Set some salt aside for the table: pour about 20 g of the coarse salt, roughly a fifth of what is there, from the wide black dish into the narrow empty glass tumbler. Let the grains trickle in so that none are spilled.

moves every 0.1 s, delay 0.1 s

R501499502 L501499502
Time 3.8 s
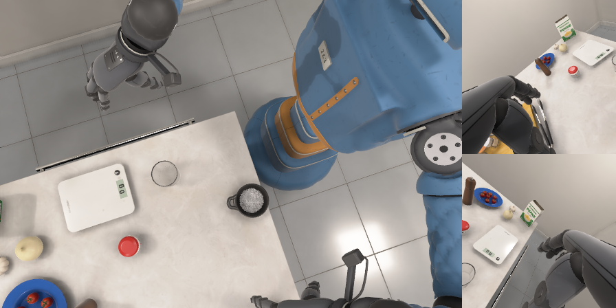C581 R449650305500600500405500469096t517487622i529606624m506607625r482607621e488636383 L527653204500600500595500531096t517513622i529394623m506393625r482393621e611651195

hold
L501498502e493509500
Le487513501
L501501502500501500500t500497501i500503501m500503500r500503500e491513501
L502509507501503503500t500492502i499508501m500509500r501509500e509509501
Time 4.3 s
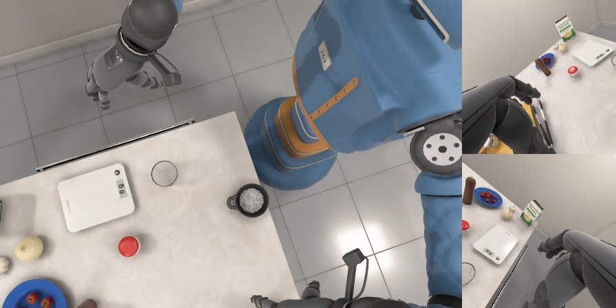C581 R449650305500600500405500469096t517487622i529606624m506607625r482607621e488635383 L527653204500600501595500531096t517513622i529394624m506393625r482393621e608655195

L503517512502505504500t500489501i499511501m500512500r501512500
L504518514502506505500t500489501i499512500m500512500r501512500e521509503
L503518515502506506500t500489500i499511500m500512500r501512500e508525506
L503520514502506505500t500489500i499512500m500512500r501512500e497541509
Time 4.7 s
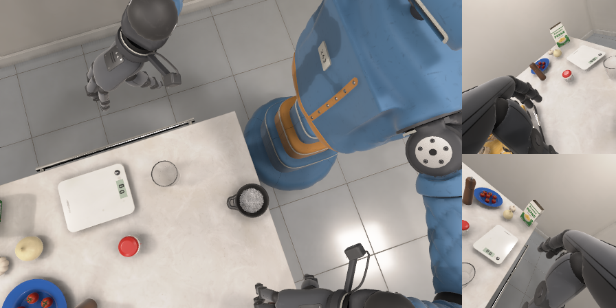C581 R449650305500600500405500469096t517487622i529606624m506607625r482607621e488635383 L528660209494600503597506523076t517500624i528408625m506407625r483407621e616661197

L503521513502506505500t500489500i499512500m500512500r501512500e495543512
L503527518503509507500t500489500i499511500m500512500r501512500
L505536524504512509500t500490500i499511500m500512500r501511500
L506542527504513510500t500490500i500505500m500505500r500505500
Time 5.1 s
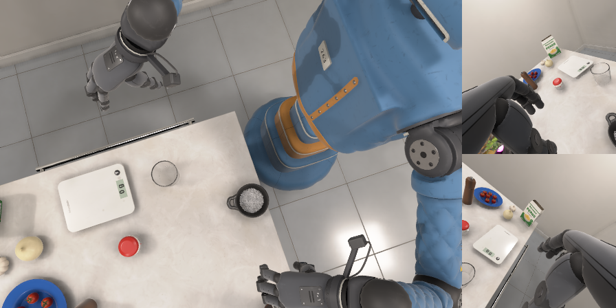C581 R448650305500600500405501469096t517487622i529606624m506607625r482607621e488635383 L528672216484598509598515511048t517487624i526422625m506422625r485422621e617684205

L506543528505513511500t500496500r500504500
L505544528505513511500t500491498i499507499m500504499
L504544528505513511500t500499500i500502500m500503500
L504544527504513511500t500493499i500505500m500503500
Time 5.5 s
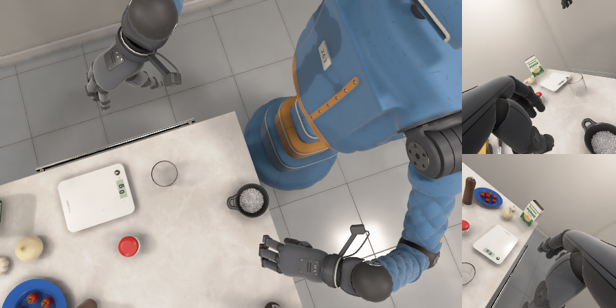C581 R449650305500600500405500469096t517487622i529606624m506607625r482607621e488635383 L530692228470593521595532494033t517478623i526429624m506427624r485427621e626706226

L504544527504513510500t500501500i500498500m500500501
L504542526504511509500t500501500e513519540
L503540523503509507500e509515536
L503536520502506504500
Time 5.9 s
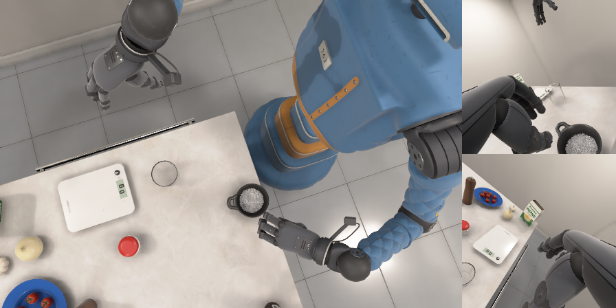C581 R449650305500600500405500469096t517487622i529606624m506607625r482607621e488636383 L531712240461586533586546480032t517477623i526429624m506428625r485428621e633715245

L503532517501503502500
L502527514
L501521511
L501513507
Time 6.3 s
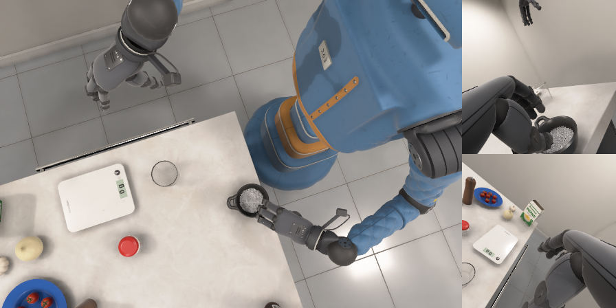C581 R449650305500600500405500469096t517487622i529606624m506607625r482607621e488635383 L531726246460584536584549477033t517478623i526428624m506428625r485428621e636717253

hold
L501499501
hold
hold
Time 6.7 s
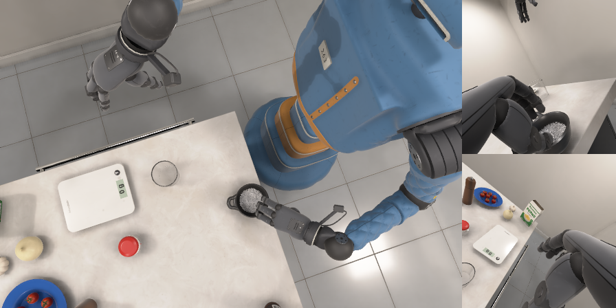C581 R449650306500600500405500469096t517487622i529606624m506607625r482607621e488635383 L531728248460585536584549477033t517478623i526428624m506428625r485428621e636717254

hold
hold
L502497501
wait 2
L500507501
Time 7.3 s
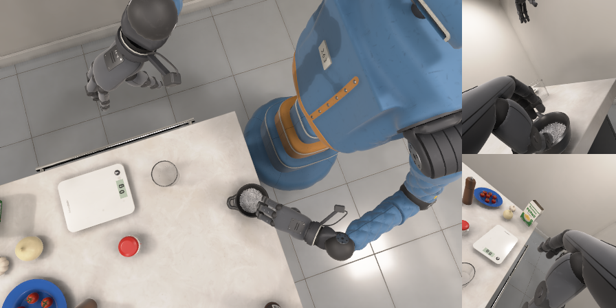C581 R449650306500600500405500469096t517487622i529606624m506607625r482607621e488635383 L532728248460585536584549477033t517478623i526428624m506428625r485428621e636717254

L500516501
L500519501
L501518501
L501516502
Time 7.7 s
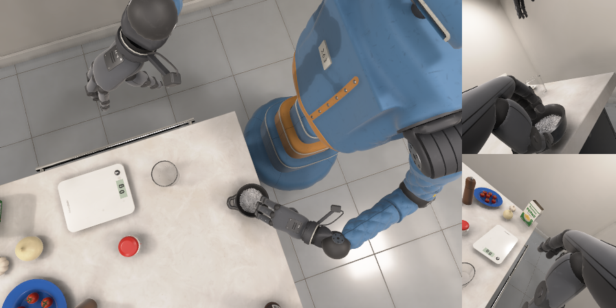C581 R449650306500600500405500469096t517487622i529606624m506607625r482607621e488635383 L531736247460585536584549477033t517478623i526428624m506428625r485428621e636718256

L501513502
L501510501
L500507500
L500503501
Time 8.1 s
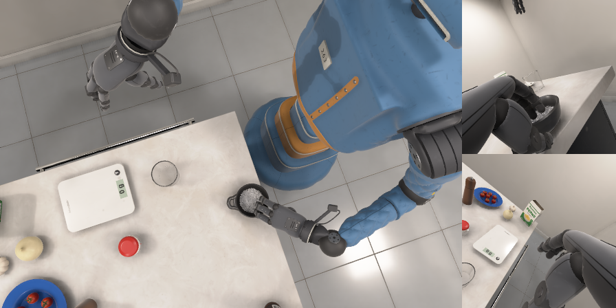C581 R449650306500600500405500469096t517487622i529606624m506607625r482607621e488635383 L531741248460585536584549477033t517478623i526428624m506428625r485428621e636718258

hold
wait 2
Lt500496500i500504500m500506499r500505500
hold
Li500504500m500506499r500505500
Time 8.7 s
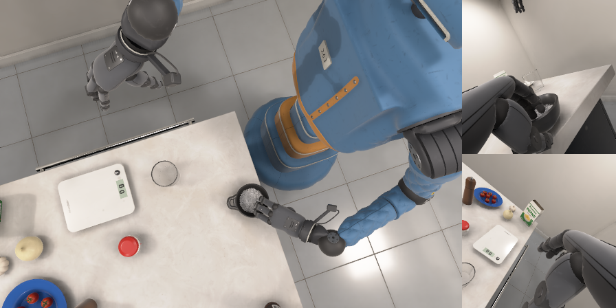C581 R449650305500600500405500469096t517487622i529606624m506607625r482607621e488635383 L531741248460585536584549477029t517476623i526430624m506431625r485430621e636718258

Lt500497500i500504500m500505500r500501500
Lt500497500i500504500m500504500
Lt500497500i500504500m500504500
Lt500497500i500504500m500505500
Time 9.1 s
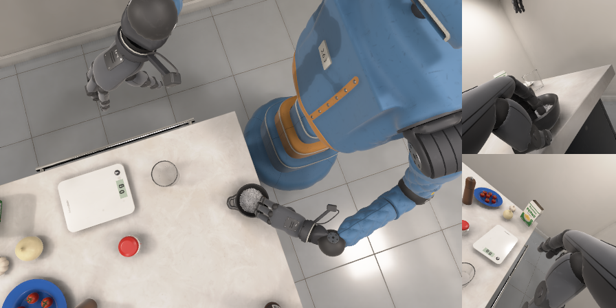C581 R449650306500600500405500469096t517487622i529606624m506607625r482607621e488635383 L531741248460585536584549477020t517473623i525435624m506437624r486432621e636718258

Lt500497500i500504500
Lt500497500i500504500m500505500
Lt500496500i500504500m500505500
Li500499500m500499500
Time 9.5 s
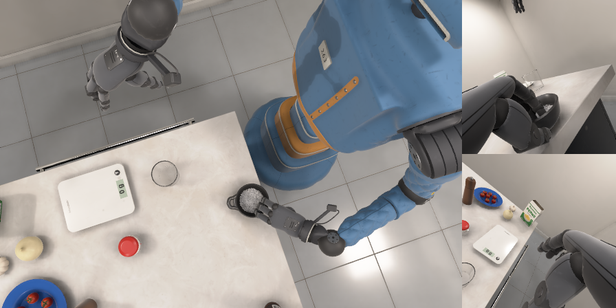C581 R449650306500600500405500469096t517487622i529606624m506607625r482607621e488635383 L531741248460585536584549477012t517469623i525439625m506442625r486432621e636718258

Lt500496500i500499500m500499500
Lt500497500
Lt499497500
Lt499497500
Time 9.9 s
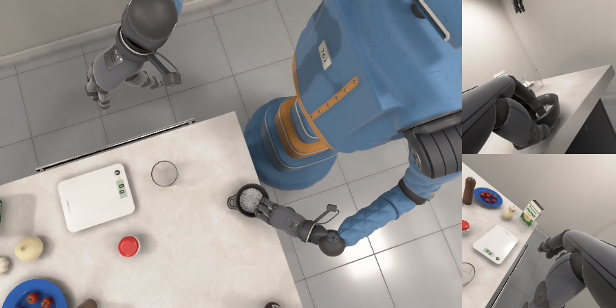C581 R449650306500600500405500469096t517487622i529606624m506607625r482607621e488635383 L531741248460585536584549477008t517465623i525439625m506441625r486432621e636718258

Lt500497500
Lt500496500
hold
Lt500501500i500501500m500501500
Lt501489496i499507498m500505498r500503499
Lt503477490i499514495m500508496r500504499
Lt505468483i498519492m500511495r500506498
L501495500t504472486i499516493m500509496
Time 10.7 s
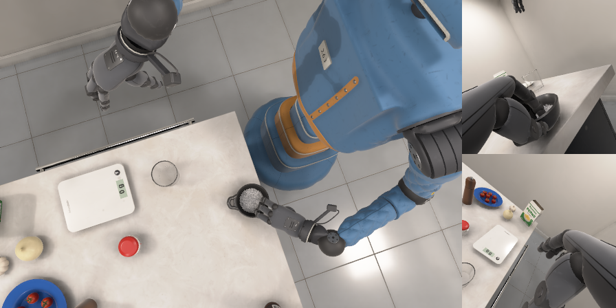C581 R449650306500600500405500469096t517487622i529606624m506607625r482607621e488635383 L531741248460585536584549477001t517459623i525441624m506443624r486433621e636718258

L501489501500499502500t504477489i499514494m500508496r500504499
L501482501500499504500e500502504
L500475502500499505500t503476488i499517493m500508496
L493470503500499505500t504473486i498520492m500510495r500504499
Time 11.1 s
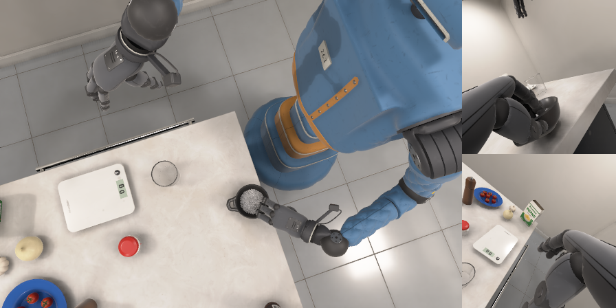C581 R449650305500600500405500469096t517487622i529606624m506607625r482607621e488636382 L531735248456583535582552478001t517459622i525439625m506443624r486434621e637719259

R501498501 L481469503498500505500t504469484i498522491m500511495
L470472503497500505500t505468482i498523490r500505499
L464476503496500504500
L461478503495500503500m500511494e460506488
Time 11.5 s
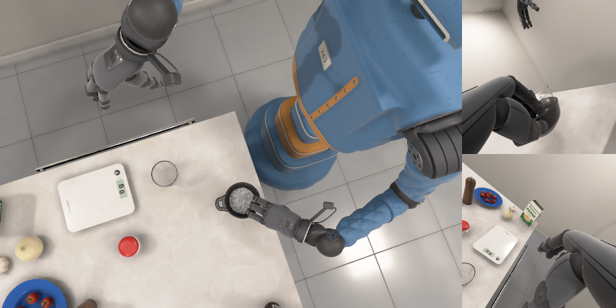C581 R448650305500600500405500469096t517487622i529606624m506607625r482607621e488636382 L519723249452582532579556476000t517458622i525440625m506443625r486435621e627721253

L460479503495500503500
L460479504494500503500
L460480504494499503500
L460483504492499504500
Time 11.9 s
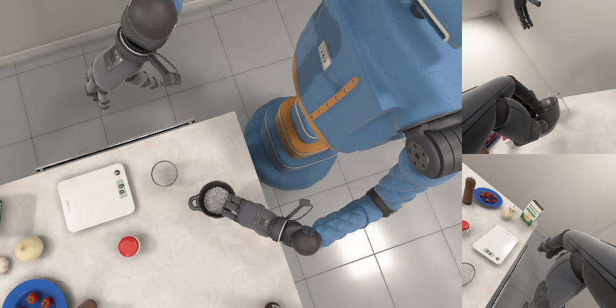C581 R448650305500600500405500469096t517487622i529606624m506607625r482607621e488635382 L500715249449582524577556471000t517458622i525440625m506443624r486435621e608721248

L461488505488500505500e461498499
L462492506486500507500
L463496506485500507500
L466498506485500507500
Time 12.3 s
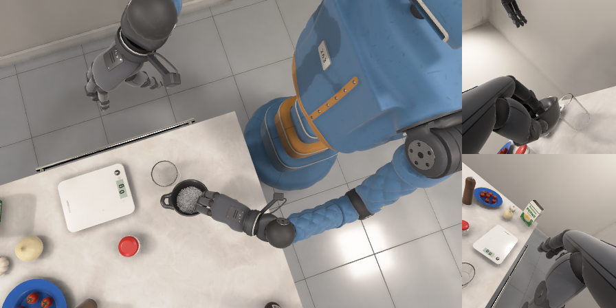C581 R448650305500600500405500469096t517487622i529606624m506607625r482607621e488635383 L482712251443582508573555460000t517458622i525440625m506443624r486435621e593720248

L468498505486500507500
L471498505487500506500
L474498504488499505500
L477498504489499505500t504469482r500506498
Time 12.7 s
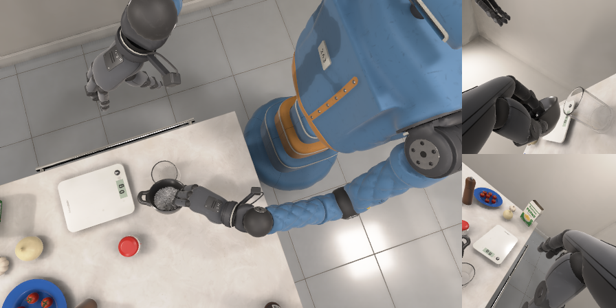C581 R448650305500600500405500469096t517487622i529606624m506607625r482607621e488635383 L468712252437577492569552449000t517458622i525440625m506443624r486435621e583718249

L480498504490500505500
L483498504492500504500e487494497
L486498503493500503500e490493493
L491498502495500503500e493495495
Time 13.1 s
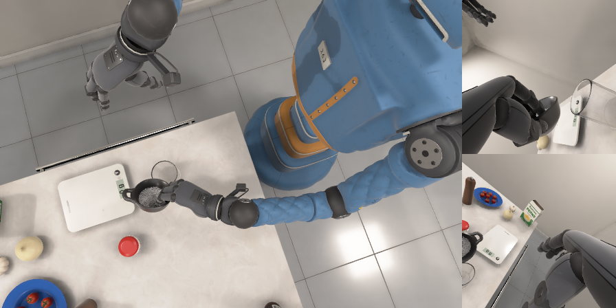C581 R448650306500600500405500469096t517487622i529606624m506607625r482607621e488635383 L459712252433572482567548443000t517458622i525440625m506443624r486435621e577715248

L497498501
hold
hold
hold
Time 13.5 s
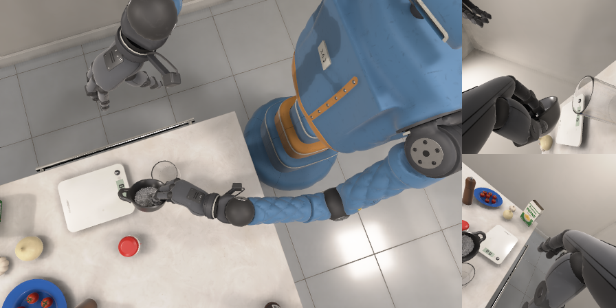C581 R449650305500600500405500469096t517487622i529606624m506607625r482607621e488635383 L458712252432571481566548442000t517458622i525440625m506443624r486435621e577715247

hold
L502499503497500502500
L503501505492500503500t504469483
L504502508489500505500
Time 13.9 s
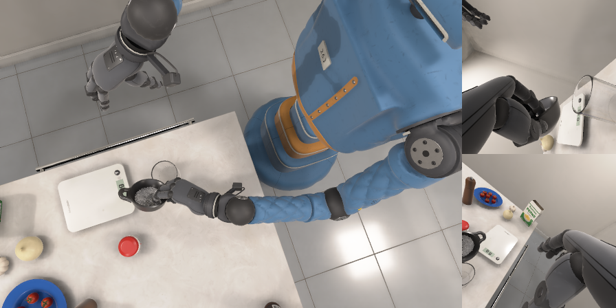C581 R448650305500600500405500469096t517487622i529606624m506607625r482607621e488635383 L458712253431568477565546439000t517458622i525440625m506443624r486435621e578716248

L504502509486500506500
L505502510485500506500
L505501510485499506500
L504500509486499506500e505504505
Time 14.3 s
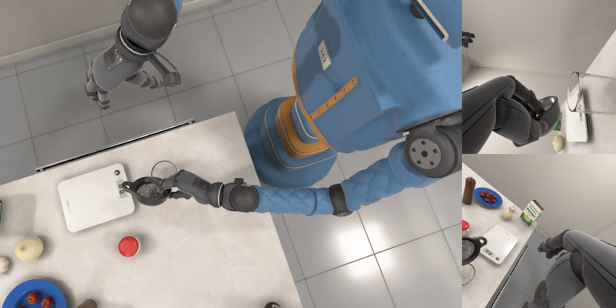C581 R448650305500600500405500469096t517487622i529606624m506607625r482607621e488635383 L460714256426556463562536431000t517458622i525440625m506443624r486435621e582718252

L503500507488499505500e504501499
L503500505489499504500
L503499505491500504500
L502499504493500503500
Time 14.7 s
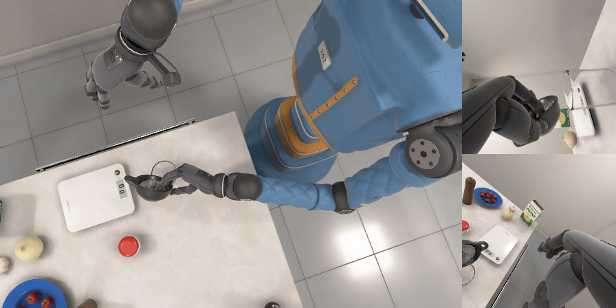C581 R448650305500600500405500469096t517487622i529606624m506607625r482607621e488635383 L460714258423544454561528426000t517458622i525440625m506443624r486435621e584719252

L502499502495499502500
hold
L501498501499500501500
hold
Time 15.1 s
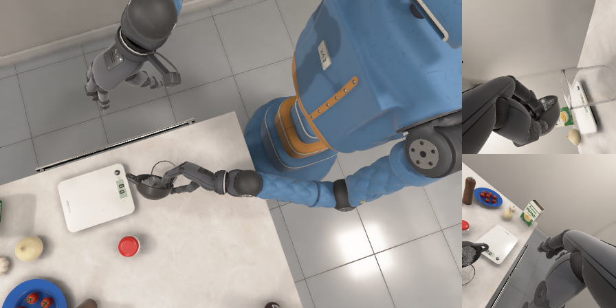C581 R448650306500600500405500469096t517487622i529606624m506607625r482607621e488635383 L460714259423540451561525425000t517458622i525440625m506443624r486435621e584720254

Lt504470484i498522489
hold
hold
hold
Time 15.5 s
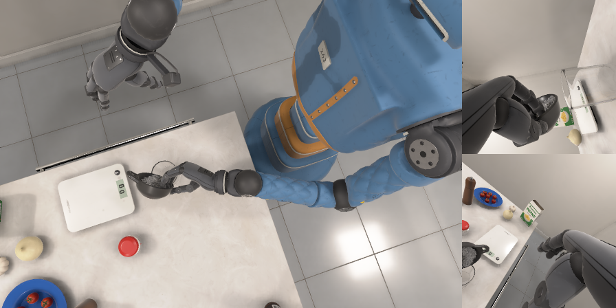C581 R448650306500600500405500469096t517487622i529606624m506607625r482607621e488635383 L460714259423540451561525425000t517459622i525441624m506443624r486435621e584720254

L502498501498500501500
L502499502496500502500e500499497
hold
Lt506466481i498520491
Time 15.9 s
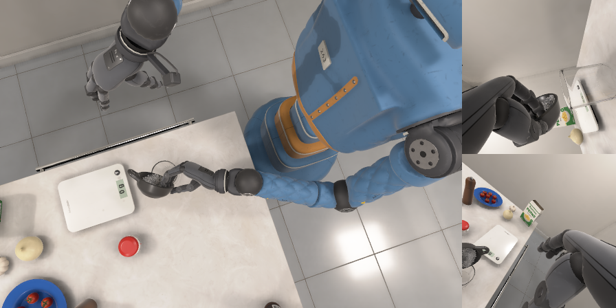C581 R448650306500600500405500469096t517487622i529606624m506607625r482607621e488635383 L461714259422537450561523424000t517459622i525441624m506443624r486435621e585720253

hold
hold
L502498502498500501500
L502498502496499502500
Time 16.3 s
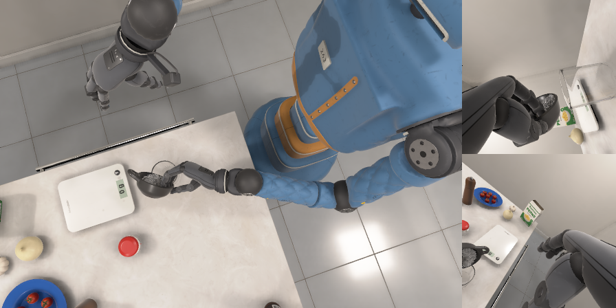C581 R448650306500600500405500469096t517487622i529606624m506607625r482607621e488635383 L461714259422537449560523424000t517459622i525441624m506443624r486435621e585720253

hold
L501499501
hold
hold
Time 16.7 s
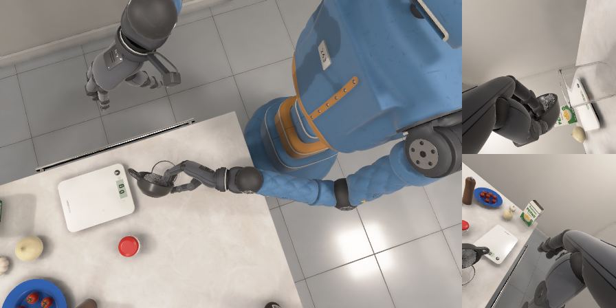C581 R448650306500600500405500469096t517487622i529606624m506607625r482607621e488635383 L461714260422535448561521424000t517459622i525441624m506443624r486435621e585720254

L502498502498500502500
L502498502496500502500
L502498502
L501498501499500501500
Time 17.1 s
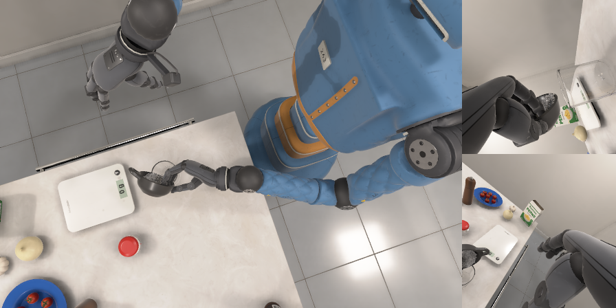C581 R448650306500600500405500469096t517487622i529606624m506607625r482607621e488635383 L461714260422532446561519423000t517459622i525441624m506443624r486435621e586721255

hold
L501498501
hold
L501498501499500501500
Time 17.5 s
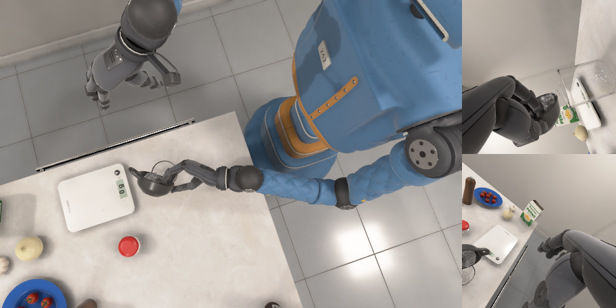C581 R448650306500600500405500469096t517487622i529606624m506607625r482607621e488635383 L461714260422531446561519423000t517459622i525441624m506443624r486435621e586721255

L502499502497500502500
L502499502497500502500
hold
hold
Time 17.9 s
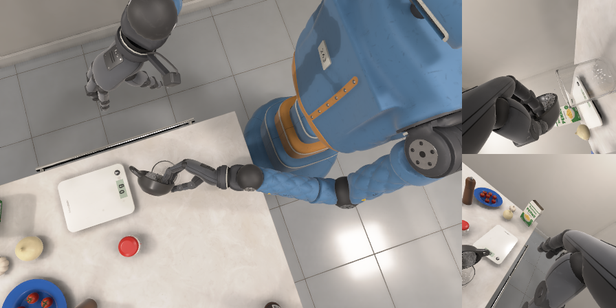C581 R448650306500600500405500469096t517487622i529606624m506607625r482607621e488635383 L461714260421528445560518422000t517459622i525441624m506443624r486435621e586721256

hold
L501498501499500501500
L502499502497499501500
L502499502
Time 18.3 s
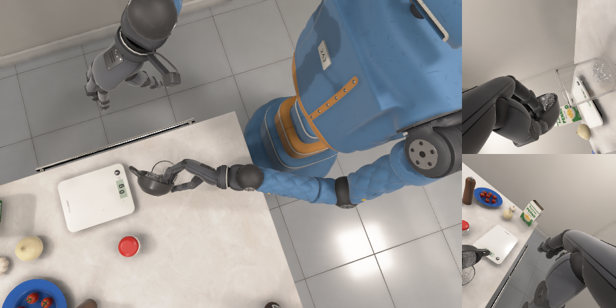C581 R448650305500600500405500469096t517487622i529606624m506607625r482607621e488635383 L461714260421527444561516422000t517459622i525441624m506443624r486435621e586721257

hold
hold
hold
L501498501499500502500
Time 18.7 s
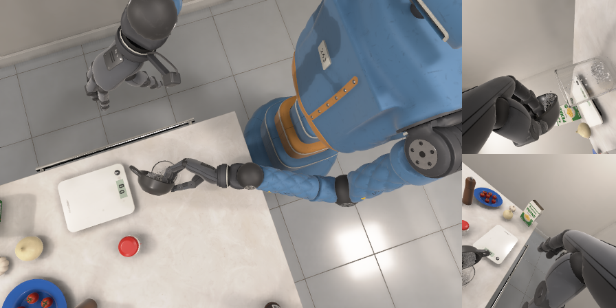C581 R448650306500600500405500469096t517487622i529606624m506607625r482607621e488635383 L461714261422527444561516422000t517459622i525441624m506443624r486435621e586721257

L501499501498500502500
L502499501498500501500
hold
L501498501
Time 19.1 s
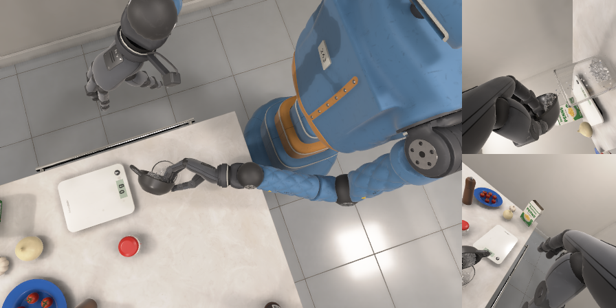C581 R448650306500600500405500469096t517487622i529606624m506607625r482607621e488635383 L461714261421524443561515422000t517459622i525441624m506443624r486435621e587722257

hold
hold
L501498501499500501500
L502498501498500501500
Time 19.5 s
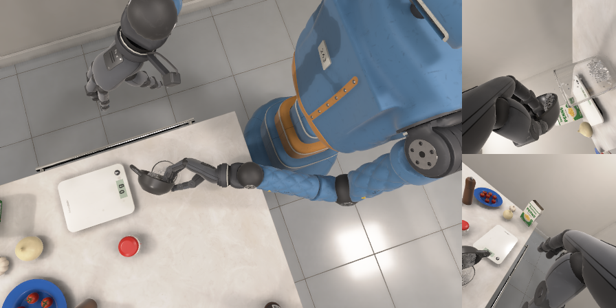C581 R448650306500600500405500469096t517487622i529606624m506607625r482607621e488635383 L461714261421524443561514422000t517459622i525441624m506443624r486435621e587722258

L502499502498500501500
hold
hold
L501497499501500500500
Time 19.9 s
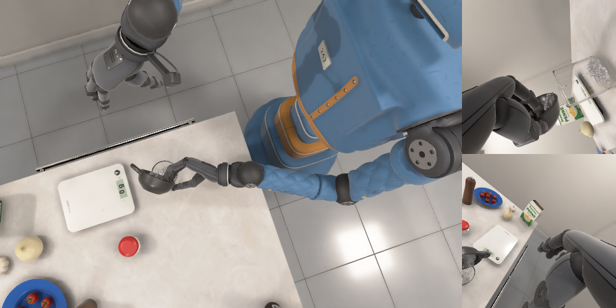C581 R448650306500600500405500469096t517487622i529606624m506607625r482607621e488635383 L461715261421522443561513422000t517459622i525441624m506443624r486435621e587722258

L500496497507501498500
L499495495513501496500
L499495494516501495500
L499495494517501494500
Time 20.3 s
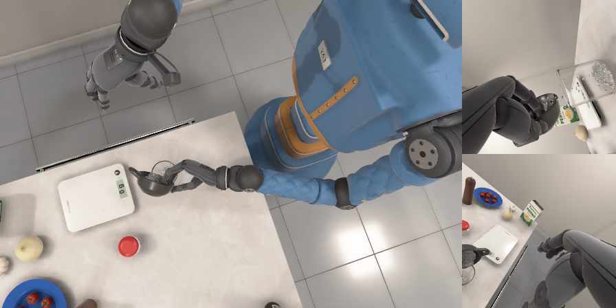C581 R448650306500600500405500469096t517487622i529606624m506607625r482607621e488635383 L461714259422536449561523424000t517459622i525441624m506443624r486435621e585720253

L499495494517502494500
L499495494516502495500
L499496493516501495500
L498495493517500495500
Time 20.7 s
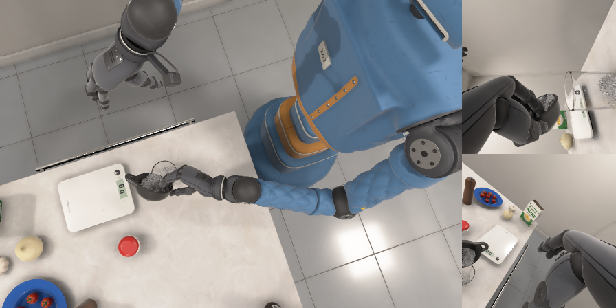C581 R448650305500600500405500469096t517487622i529606624m506607625r482607621e488635383 L460714257425555462562536430000t517459622i525441624m506443624r486435621e582717247

L498494493516500494500
L499494493516501494500
L504496493516501495500
L512496493516500495500
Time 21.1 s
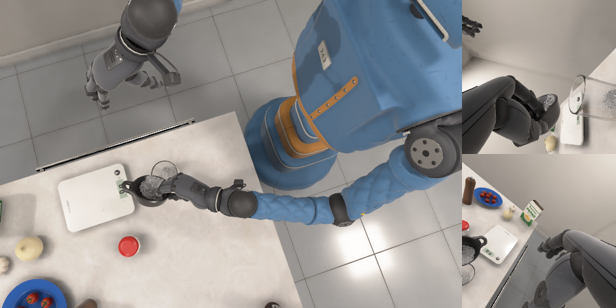C581 R448650305500600500405500469096t517487622i529606624m506607625r482607621e488635383 L460713254431569478565546440000t517459622i525441624m506443624r486435621e580714242

L524496494516500494500e513502494
L534497495516500494500
L539498495516500494500
L539498495516500494500
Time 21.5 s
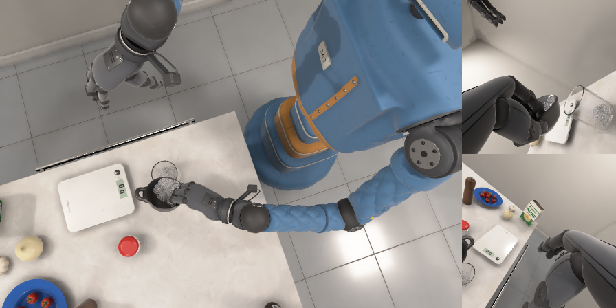C581 R449650306500600500405500469096t517487622i529606624m506607625r482607621e488635383 L473713252438579497570553453000t517459622i525441624m506443624r486435621e590715239

L539498495517500494500
L539499495516500494500
L541501495515500495500
L543505495514500495500e538500498
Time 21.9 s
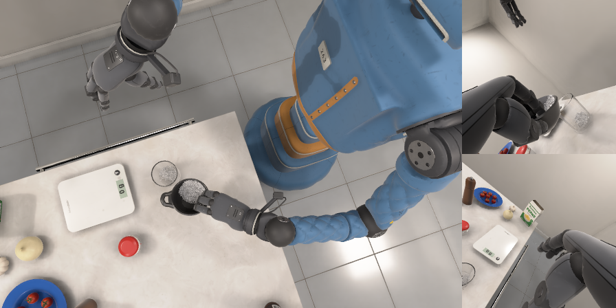C581 R448650305500600500405500469096t517487622i529606624m506607625r482607621e488635383 L491713250445582517575557466000t517459622i525441624m506443624r486435621e605715235

L544511496511500496500e541500503
L544517498508500497500e544498506
L544519499506501498500e544495507
L543519498505501498500e543493509
